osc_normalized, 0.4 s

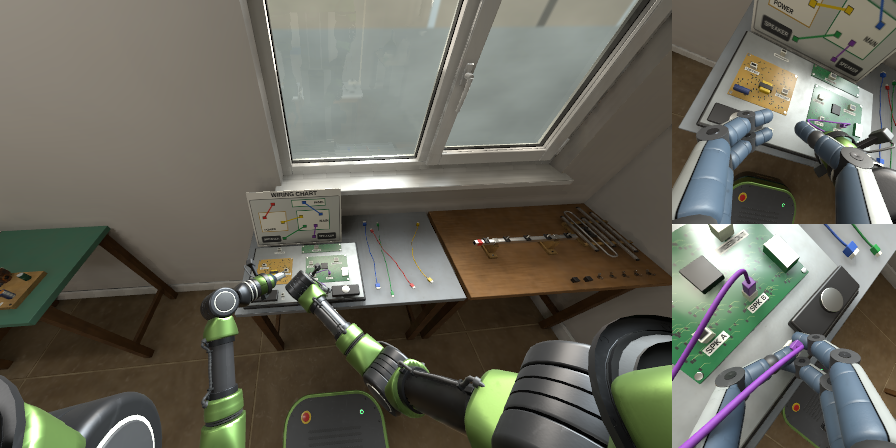R 526 16 807, 16 -51 -85, -67 -68 28, 0, tips 0 4 138, 12 17 150, -12 -2 142. L 511 191 955, 62 -5 -78, 21 -95 23, 23, tips 0 20 145, 12 -20 147, -12 -20 147. Base. Camera 109 -5 1668, 67 -5 -74, -7 -100 0

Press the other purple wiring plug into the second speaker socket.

[0.007, 0.005, 0.100, 0.000, 0.000, 0.000, 1.00, 0.000, 0.000, 0.000, 0.000, 0.000, 0.000, 0.000, 0.000, 0.000, 0.002, 0.000, -0.001, 0.000, 0.000, 0.000, 0.55, 0.000, 0.018, 0.006, 0.000, -0.010, -0.001, 0.000, -0.012, 0.000, 0.000, 0.000, 0.000]
